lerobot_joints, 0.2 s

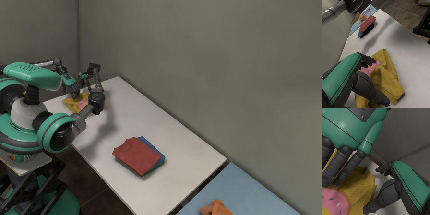R joints 108 -4 -85 47 103 -72 -33, 593 141 79, -3 -16 -99, 12 98 -16, 96, tips 15 -11 123, 21 99 126, 4 103 125, -13 104 122, -28 101 104. L joints 80 64 -58 107 121 -76 -58, 468 165 84, -1 -15 -99, 11 98 -15, 96, tips 15 10 124, 21 -103 125, 4 -103 125, -12 -104 121, -27 -101 104. Torso joints 140. Base. Camera -484 -974 1197, 72 33 -61, 54 -82 18
{"right_j1.pos": 107.7, "right_j2.pos": -4.2, "right_j3.pos": -84.5, "right_j4.pos": 47.4, "right_j5.pos": 103.1, "right_j6.pos": -72.0, "right_j7.pos": -32.6, "right_grip.pos": 100, "right_thumb_x.pos": 14.6, "right_thumb_y.pos": -10.5, "right_thumb_z.pos": 123.3, "right_index_x.pos": 21.0, "right_index_y.pos": 99.2, "right_index_z.pos": 126.2, "right_middle_x.pos": 4.3, "right_middle_y.pos": 103.2, "right_middle_z.pos": 125.4, "right_ring_x.pos": -12.5, "right_ring_y.pos": 104.0, "right_ring_z.pos": 121.5, "right_little_x.pos": -27.9, "right_little_y.pos": 101.2, "right_little_z.pos": 104.1, "left_j1.pos": 80.5, "left_j2.pos": 64.4, "left_j3.pos": -57.7, "left_j4.pos": 106.9, "left_j5.pos": 120.9, "left_j6.pos": -76.4, "left_j7.pos": -58.3, "left_grip.pos": 100, "left_thumb_x.pos": 14.8, "left_thumb_y.pos": 10.0, "left_thumb_z.pos": 123.6, "left_index_x.pos": 20.9, "left_index_y.pos": -103.3, "left_index_z.pos": 125.1, "left_middle_x.pos": 3.6, "left_middle_y.pos": -103.4, "left_middle_z.pos": 125.3, "left_ring_x.pos": -12.4, "left_ring_y.pos": -104.3, "left_ring_z.pos": 121.5, "left_little_x.pos": -27.4, "left_little_y.pos": -101.2, "left_little_z.pos": 104.0, "t1.pos": 140.0, "forward.pos": 0.0, "left.pos": 0.0, "turn_left.pos": 0.0}

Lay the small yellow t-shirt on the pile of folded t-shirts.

{"right_j1.pos": 107.3, "right_j2.pos": -4.2, "right_j3.pos": -84.6, "right_j4.pos": 47.6, "right_j5.pos": 102.8, "right_j6.pos": -71.6, "right_j7.pos": -32.5, "right_grip.pos": 100, "right_thumb_x.pos": 14.6, "right_thumb_y.pos": -10.4, "right_thumb_z.pos": 123.4, "right_index_x.pos": 21.2, "right_index_y.pos": 103.5, "right_index_z.pos": 124.6, "right_middle_x.pos": 4.3, "right_middle_y.pos": 103.5, "right_middle_z.pos": 125.4, "right_ring_x.pos": -12.5, "right_ring_y.pos": 104.2, "right_ring_z.pos": 121.5, "right_little_x.pos": -28.2, "right_little_y.pos": 102.3, "right_little_z.pos": 103.4, "left_j1.pos": 79.9, "left_j2.pos": 64.4, "left_j3.pos": -57.9, "left_j4.pos": 106.9, "left_j5.pos": 120.6, "left_j6.pos": -76.0, "left_j7.pos": -58.8, "left_grip.pos": 99, "left_thumb_x.pos": 14.9, "left_thumb_y.pos": 9.9, "left_thumb_z.pos": 123.2, "left_index_x.pos": 20.8, "left_index_y.pos": -103.3, "left_index_z.pos": 125.3, "left_middle_x.pos": 3.7, "left_middle_y.pos": -103.7, "left_middle_z.pos": 125.3, "left_ring_x.pos": -12.3, "left_ring_y.pos": -104.7, "left_ring_z.pos": 121.4, "left_little_x.pos": -27.7, "left_little_y.pos": -102.0, "left_little_z.pos": 103.7, "t1.pos": 139.9, "forward.pos": 0.0, "left.pos": 0.1, "turn_left.pos": 0.0}
